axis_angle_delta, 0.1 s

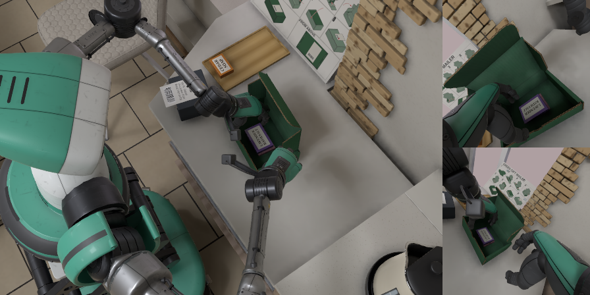R 476 -160 918, 1 15 -99, 89 44 7, 45, tips 15 17 124, 24 77 125, 6 77 125, -10 40 66, -22 39 60. L 512 21 826, 0 1 -100, -100 4 0, 64, tips 15 -7 125, 24 -86 125, 7 -86 125, -10 -40 65, -21 -39 59. Base. Camera 186 -527 2041, 16 39 -90, 88 -48 -5

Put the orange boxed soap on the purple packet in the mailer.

right position: 0.0 0.0 0.0; rotation: -0.97 0.01 -0.23 0.1; gripper: 4.5; thumb: 0.0 0.0 0.0; index: 0.0 0.0 0.0; middle: 0.0 0.0 0.0; ring: 0.0 0.0 0.0; little: 0.0 0.0 0.0
left position: -2.7 5.2 1.4; rotation: 0.43 0.90 0.11 0.4; gripper: 6.1; thumb: 0.0 -0.2 0.0; index: -0.1 0.2 0.0; middle: -0.1 0.2 0.0; ring: 0.0 0.0 0.1; little: 0.0 -0.1 -0.1
base: 0.0 0.0 0.0
